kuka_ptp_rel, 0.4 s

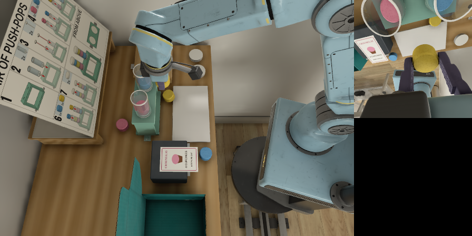R joints -9 23 3 94 -23 75 -25, 549 92 231, 0 -1 -100, 28 -96 1, 38. Torso joints 522. Base. Camera 393 413 813, 14 -37 -92, -96 -30 -2

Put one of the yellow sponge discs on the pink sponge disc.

PTP_REL {A1 -4.27, A2 6.79, A3 0.54, A4 -13.12, A5 -3.40, A6 7.94, A7 1.71}
GRIP(35.4)
